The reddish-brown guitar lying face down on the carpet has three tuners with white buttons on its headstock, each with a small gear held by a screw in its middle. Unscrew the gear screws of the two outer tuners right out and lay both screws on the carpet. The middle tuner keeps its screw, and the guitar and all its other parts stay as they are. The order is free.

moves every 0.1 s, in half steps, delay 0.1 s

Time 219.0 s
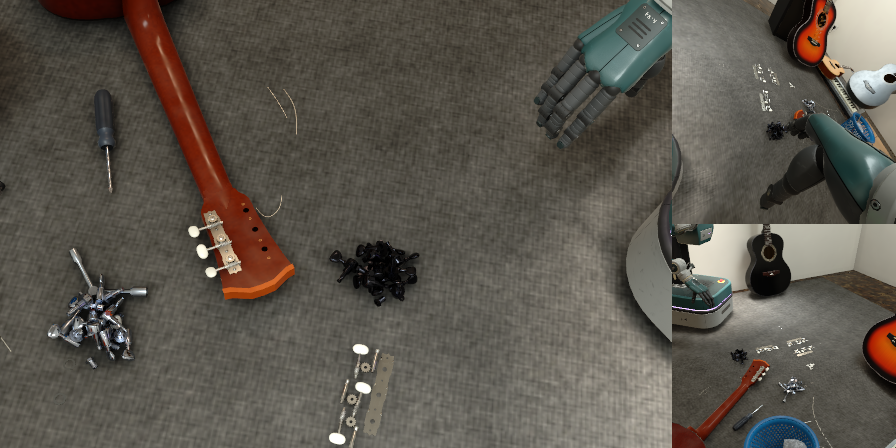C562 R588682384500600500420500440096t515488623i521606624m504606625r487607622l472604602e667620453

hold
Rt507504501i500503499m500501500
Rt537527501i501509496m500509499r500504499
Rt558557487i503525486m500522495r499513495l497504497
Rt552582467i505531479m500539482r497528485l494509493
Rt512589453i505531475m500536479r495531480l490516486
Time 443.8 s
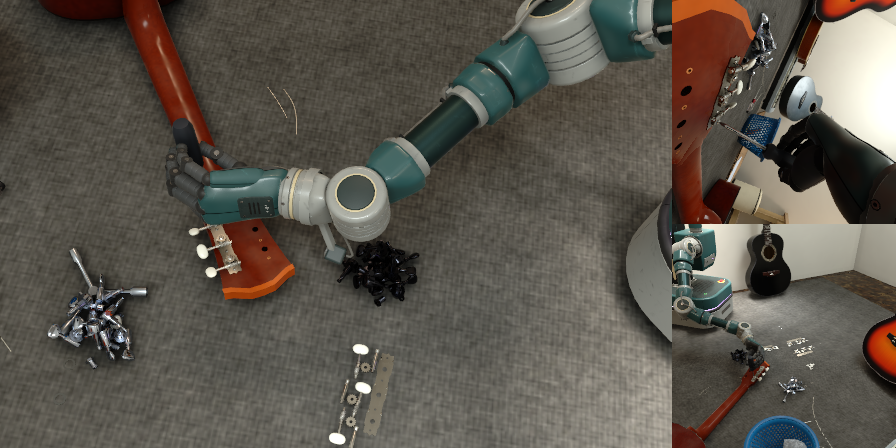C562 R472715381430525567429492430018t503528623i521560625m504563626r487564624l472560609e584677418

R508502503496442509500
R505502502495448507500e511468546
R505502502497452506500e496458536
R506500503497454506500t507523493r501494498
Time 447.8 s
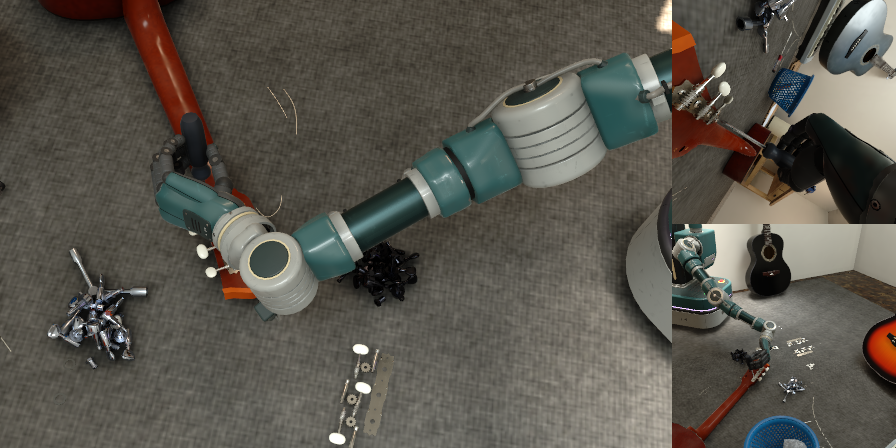C562 R472715382497525597400506496019t504528623i521560625m504563626r488563624l472560609e569672369

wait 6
R503498501
R504500500
R504500500
R504500500500502500500
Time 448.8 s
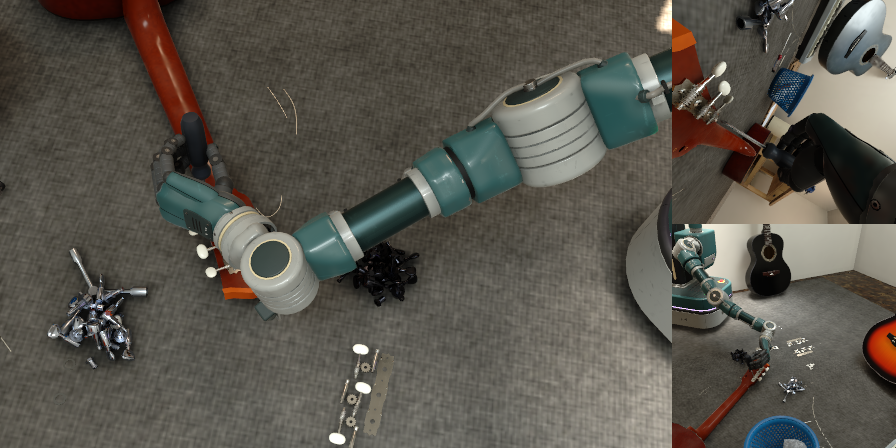C562 R473715382497525597400506496019t504528623i521560625m504563626r488563624l472560609e569672370

hold
R502500499t503523493m501494498r500494498
R502500499
R502502499
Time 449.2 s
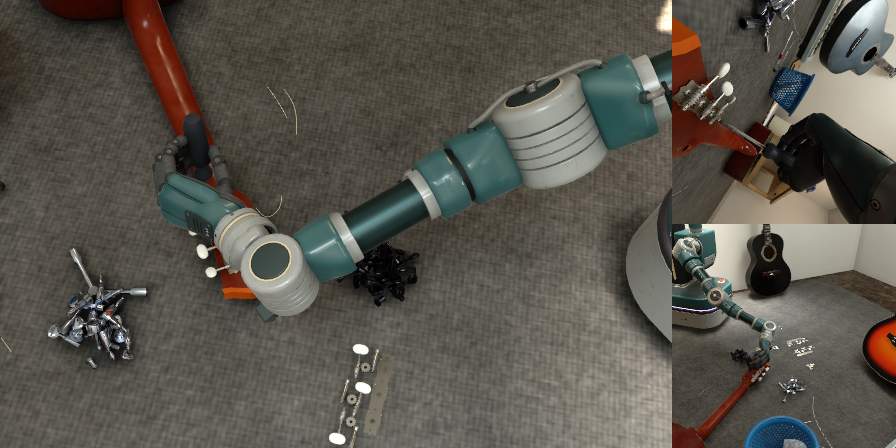C562 R473716382498525597400506496019t504528623i521560625m504563626r487563624l472560609e569672369

R502502499
R502504499499500503500
hold
hold
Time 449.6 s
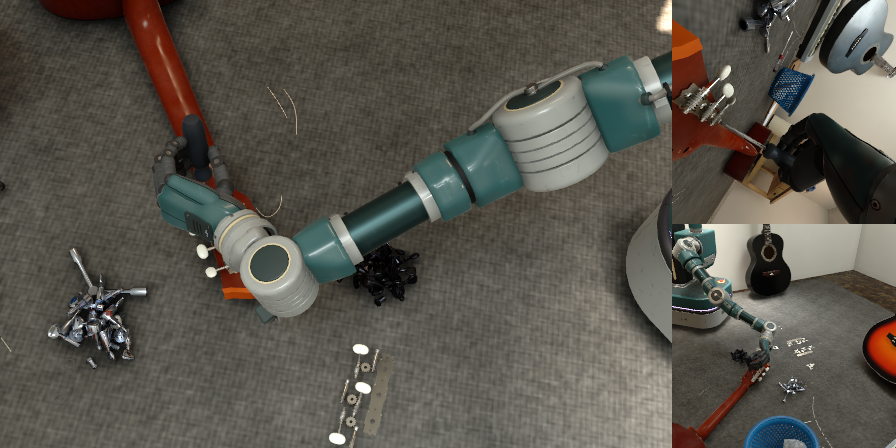C562 R473716382498525597400505497019t503528623i521560625m504563626r487564624l472560609e569671368

hold
R504504498500496500500
R504504498500490500500
R504504500498484501500
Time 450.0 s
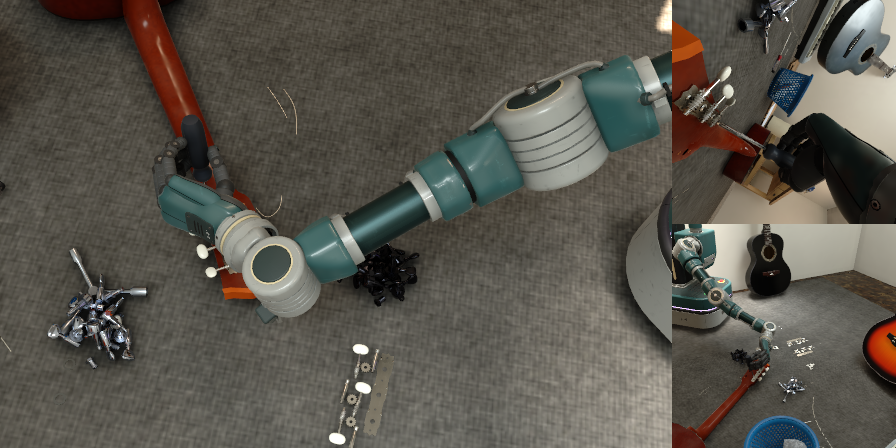C562 R473716382495525597400505493018t503528623i521560625m504563626r487564624l472560609e570673371

R504504500496478502500
R506504499496468505500t506522494i499490497
R506504499497458506500
R507504501497448508500e537518621
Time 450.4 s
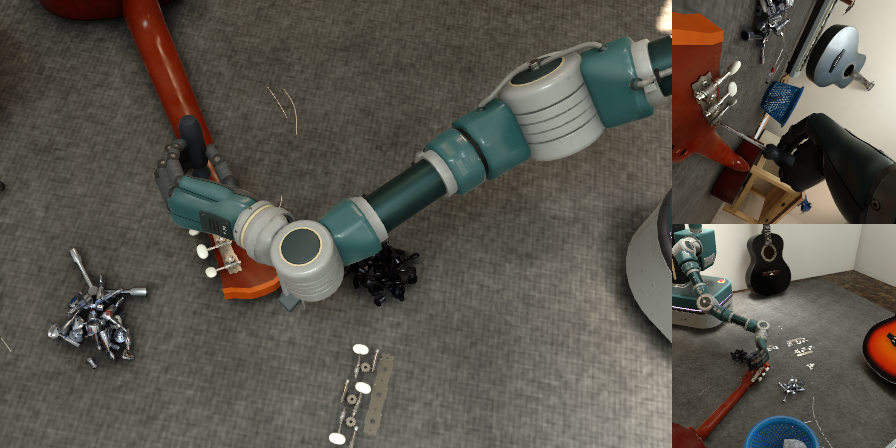C562 R472716382473526593404501472019t503528623i521560625m504563626r487564624l472560609e575681388

R507504501496440509500
R510504502494436510500
R510502502494436510500
R510502502496436509500
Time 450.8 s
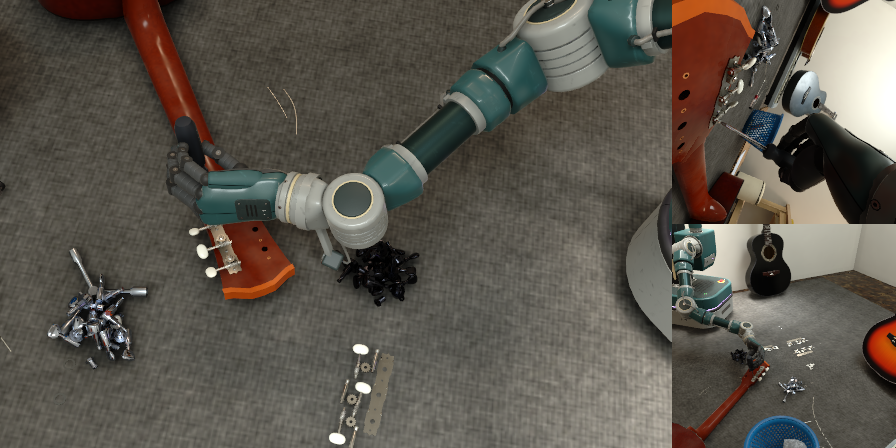C562 R472716381435525572425493434019t503528623i521560625m504563626r487564624l472560609e582679414

R507502501496436509500
R507502501496440509500
R506502503496446509500e512466548
R506502503497450508500e496458536
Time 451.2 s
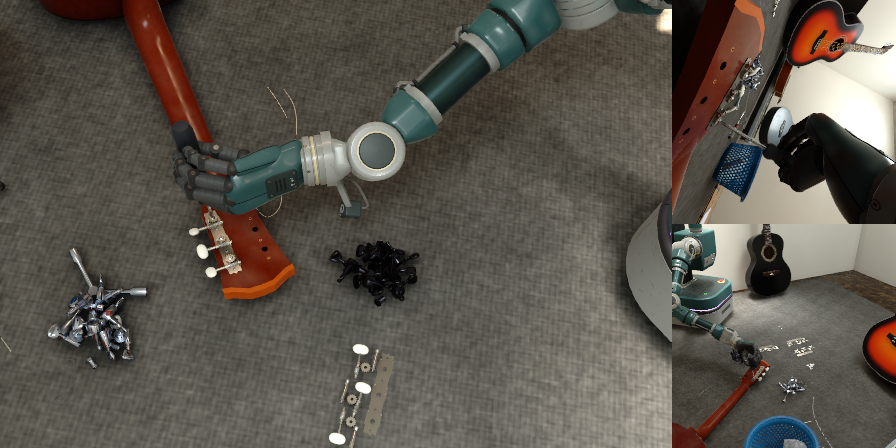C562 R472715380410521538459486410019t503528623i521560625m504563626r487564624l472560609e586671428

R506502503497452506500
R505500502497454506500
R504500503497452506500t507523493m500494498r501493497
R505500504497446508500
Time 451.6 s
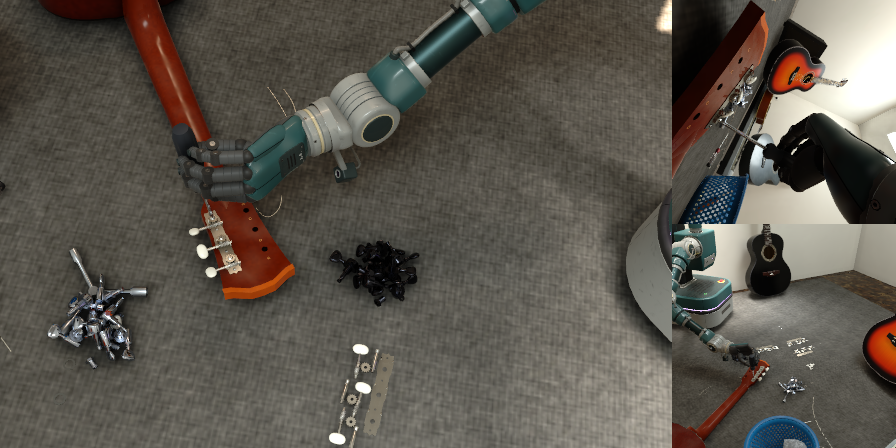C562 R473716380402516507491483402019t503528623i521560625m504563626r487563623l472560609e582663431

R506500506497442508500
R505502504497446508500r501495498
R503502501497454506500
R503502501497468504500
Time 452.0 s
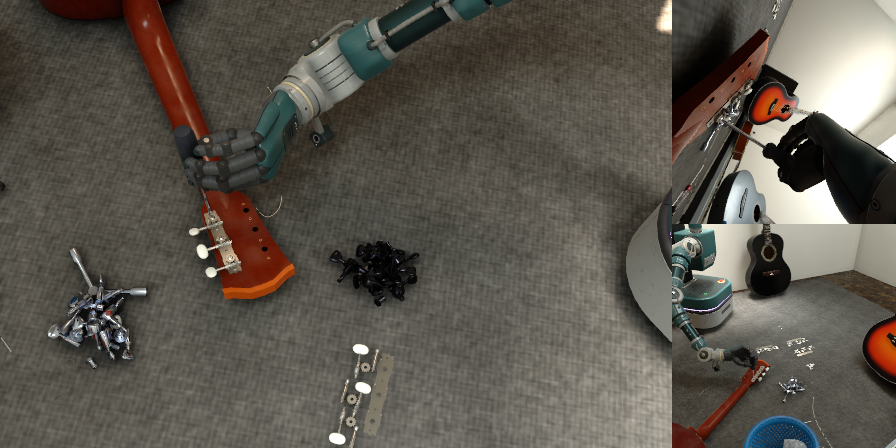C562 R473716380405510470528481406019t504528623i521561625m504563626r487563623l472560609e576663422

R504500498501480502500
R504500498501490502500
hold
hold
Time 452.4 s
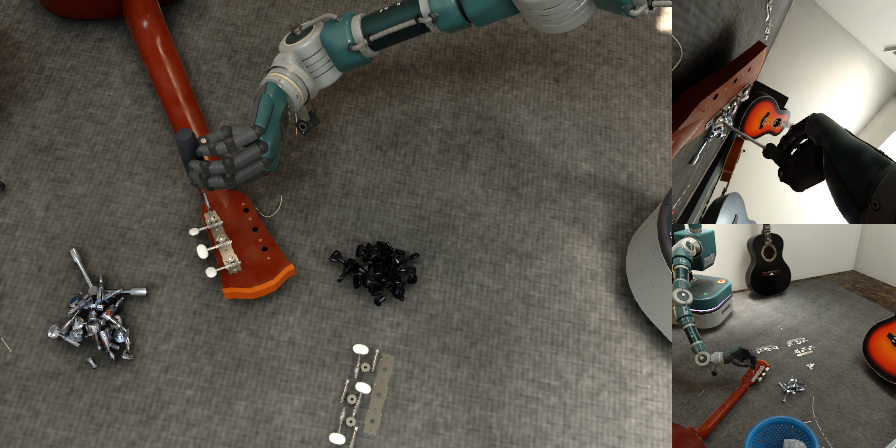C562 R474716379408509461537481409019t504528623i521561625m504563626r487564623l472560609e573666416

hold
R502494499
R502488499503502501500
R500486500502516499500
R498488501501532497500
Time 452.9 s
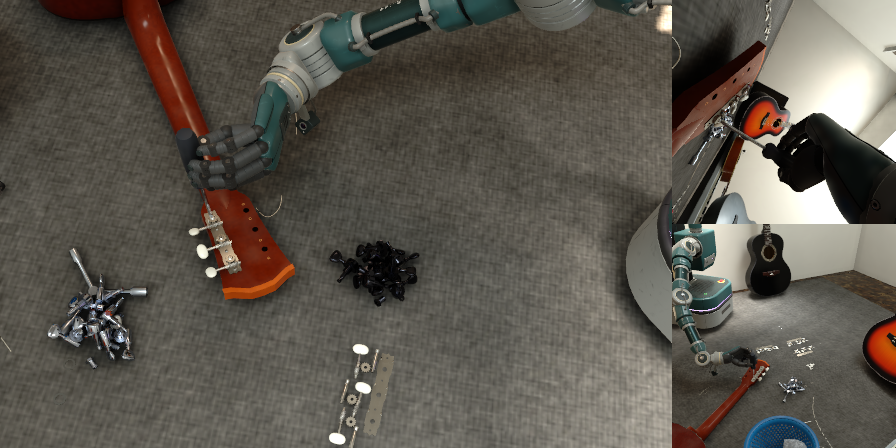C562 R474715379408510463535482408019t505528623i521561625m504563626r488563623l472560609e575663421

R499492498503546494500e528470562
R498494496505554493500e531482549
R500496496504558491500
R502500495504552491500
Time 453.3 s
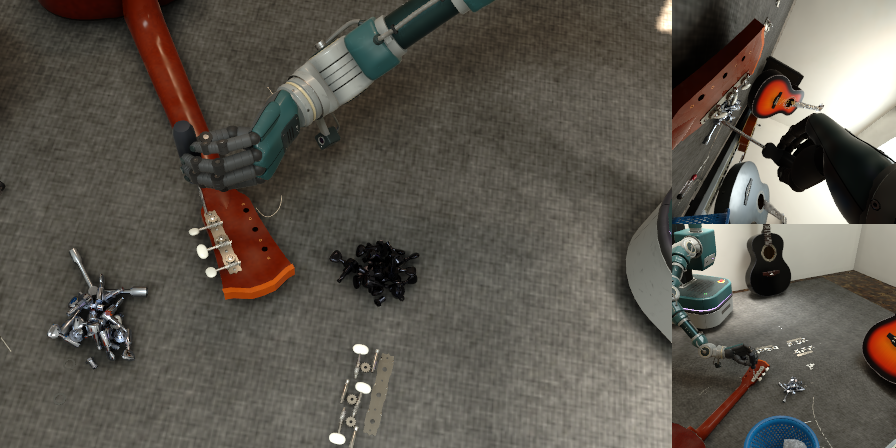C562 R473713380401515496502483401019t505528623i521561625m504563626r488563623l472560609e581660432

R502500495504546491500t504522493i500489496r500496499e530544500
R500498496503542494500
R498498496503540494500
R497498499503546494500
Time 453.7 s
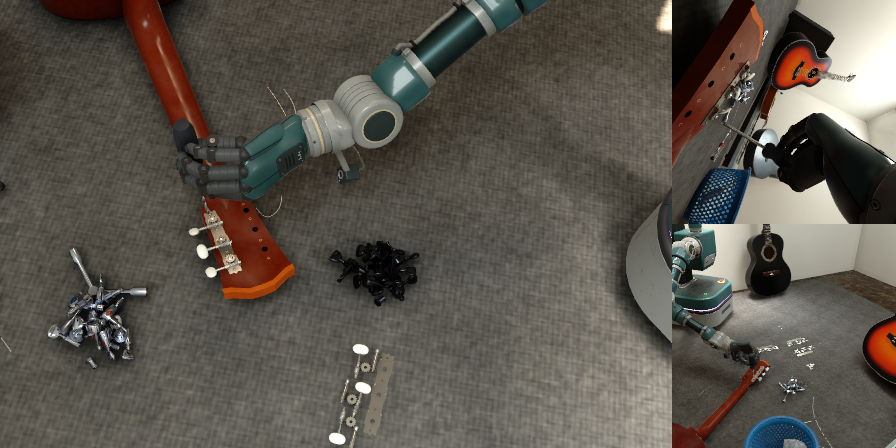C562 R473714380406521528469486406019t504528623i522561625m504563626r487563623l472560609e586669430

R497498499505556493500
R496500497506564490500
R495500496507574487500
R494500497508582485500
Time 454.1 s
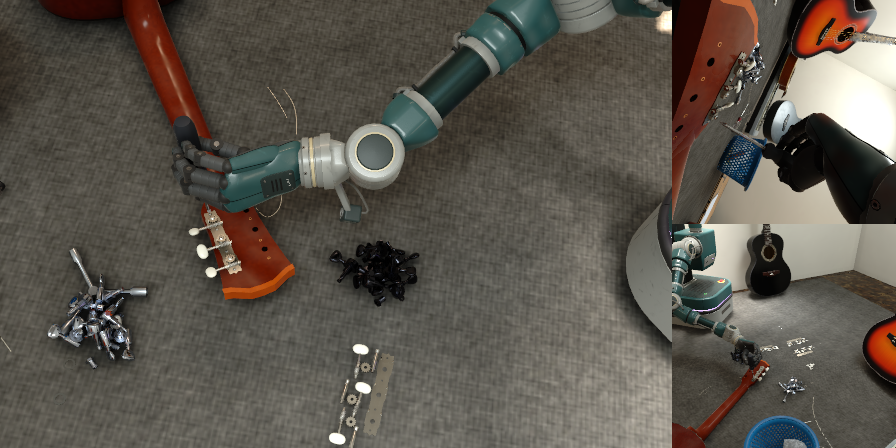C562 R472714381426525563434491426019t504528623i522560625m504563626r487564623l472560609e583677417

R495500496508582485500
R496496497507574487500
R496496497506566490500
R497496499505554493500
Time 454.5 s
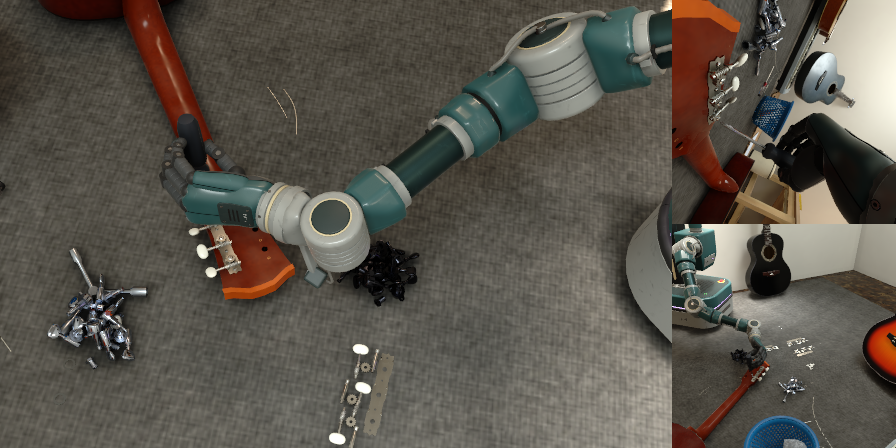C562 R472715383473527592404503471019t504528623i522560625m504563626r487564623l472560609e574679386

R499496498504542495500
R500496500504524498500
hold
hold
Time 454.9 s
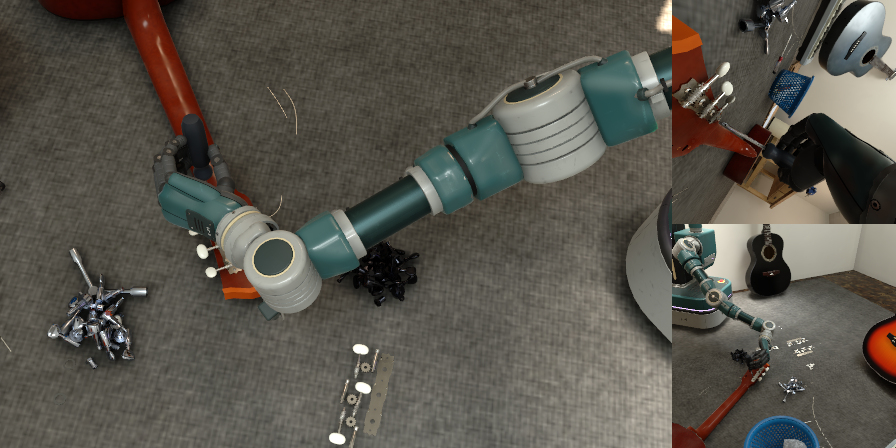C562 R473715382498526597400507496019t504528623i522560625m504563626r487564623l472560609e569672370

hold
hold
R500496500
R498496501
R497496499
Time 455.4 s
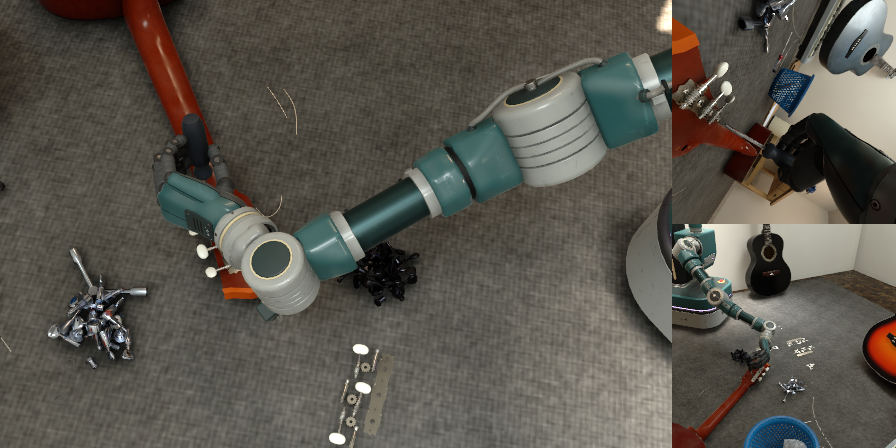C562 R473715382498525597400507496019t504528623i522560625m504563626r487564623l472560609e569671369

hold
R502498499
R503500501
R503502501
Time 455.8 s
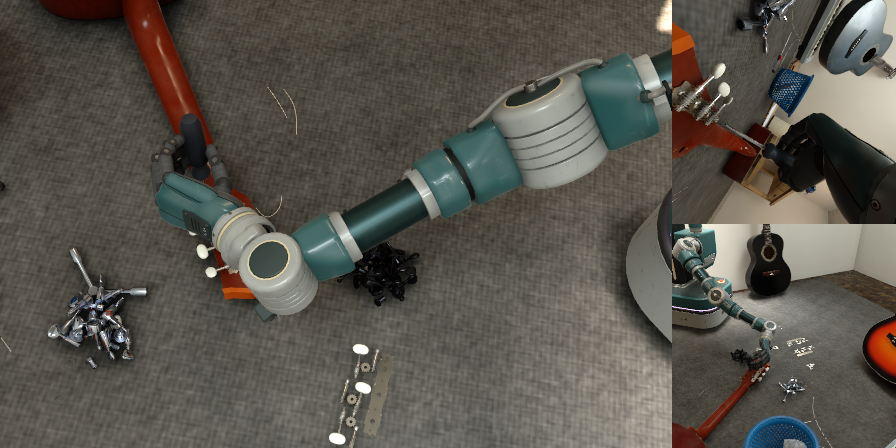C562 R472715382498525597400506496019t504528623i522560625m504563626r487564623l472560609e569671369

R502502499
R502502499501500502500
R502502499
hold
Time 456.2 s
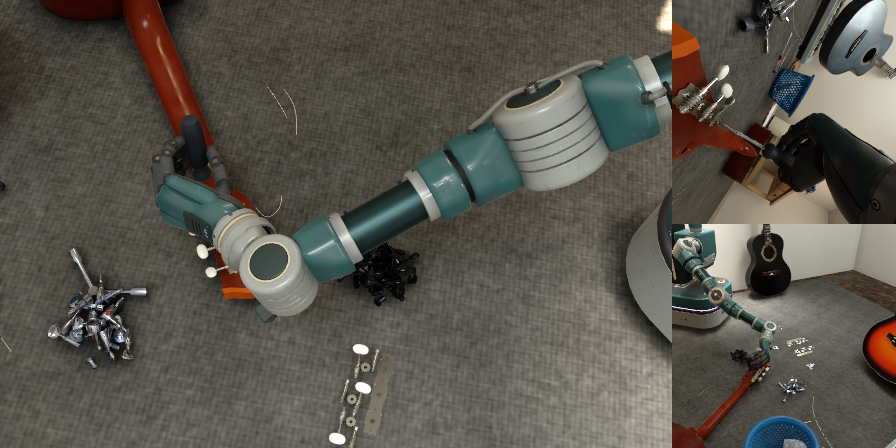C562 R472716382497525597400506496019t504528623i522560625m504563626r487564623l472560609e569670367

hold
R502502499498498501500
R504502498498492501500
R504502500499484503500
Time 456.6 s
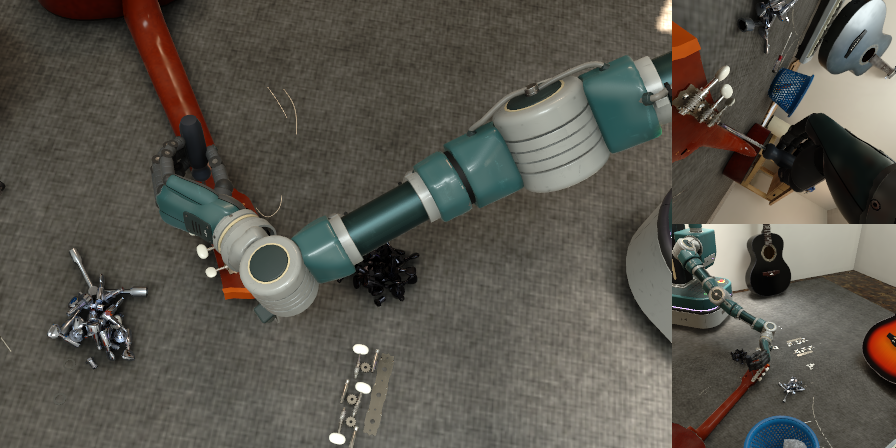C562 R472716382496525597400505495018t503528623i521560625m504563626r487564623l472560609e569672370

R504502500497478504500
R506502499496468505500e527538594
R506502499497460506500
R509502500497448508500
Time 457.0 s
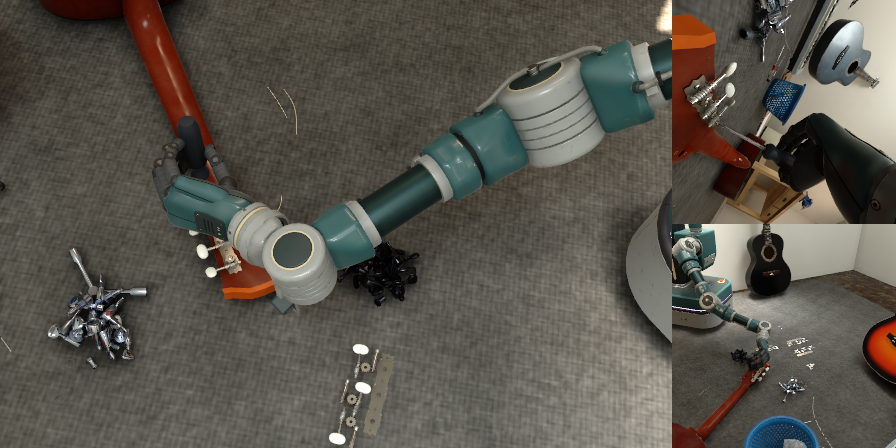C562 R472716382477526594403502476018t503528623i521560625m504563626r487564623l472560609e575680388

R509502500496440509500
R510502502494436510500
R510502502494436510500
R510502502494434510500
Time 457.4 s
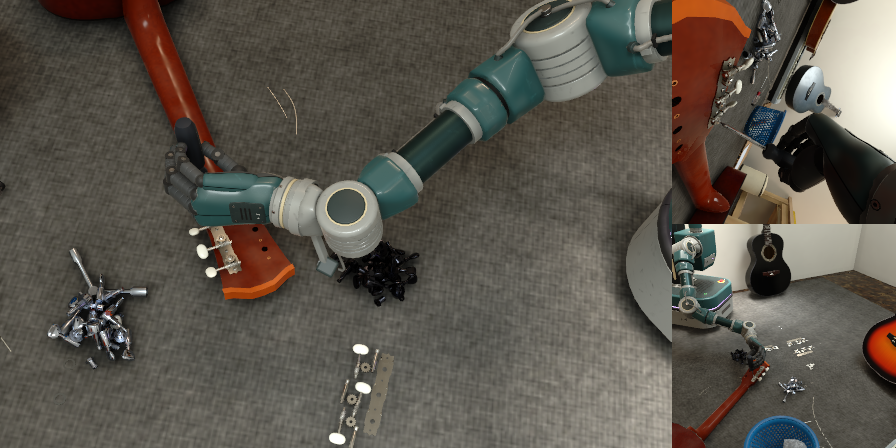C562 R472715381439526575421494439018t503528623i521560625m504563626r487564623l472560609e582678413

R508502503494436510500
R508500503496442509500
R508500503497446508500t507522494e510464549
R506500503497450508500e495454537
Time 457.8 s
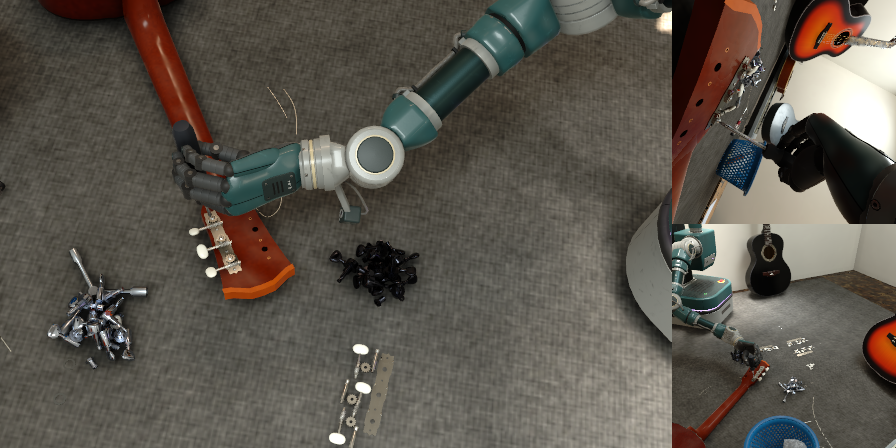C562 R472715380412522542454487412018t503528623i521560625m504563626r487564623l472560609e586671428

R506500503497452506500
R505500502497454506500
R504500503497452508500
R505500504496446509500
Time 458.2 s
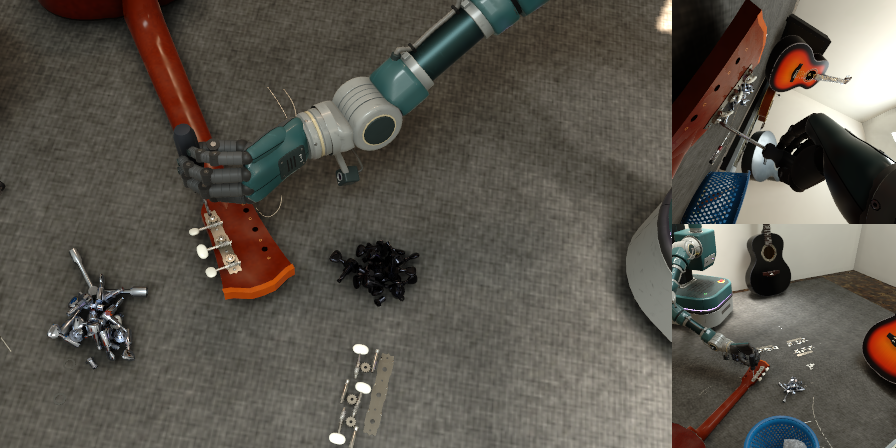C562 R473715379402517511486483402019t504528623i522560625m504563626r487564623l472560609e582662431

R506500506495442507500
R505500504497446506500
R505500502498456505500
R504500500497468504500
